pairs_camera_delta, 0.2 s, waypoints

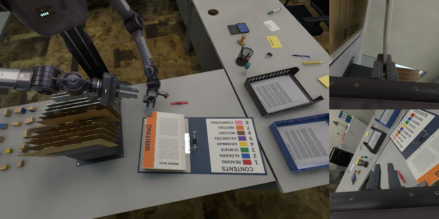R -117 -63 612, 92 11 38, -25 91 33, 13. L -82 29 853, -7 88 -46, 16 -45 -88, 4. Base. Camera 1616, -5 -45 -89

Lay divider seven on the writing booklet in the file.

R: position x=-50 y=+32 z=-25 rotation rx=-10.3 ry=-12.2 rz=-7.4 | L: position x=+1 y=+7 z=+13 rotation rx=-0.7 ry=-0.2 rz=-0.5 grip=-4 | base forward=+0 left=+1 turn_left=+0.0
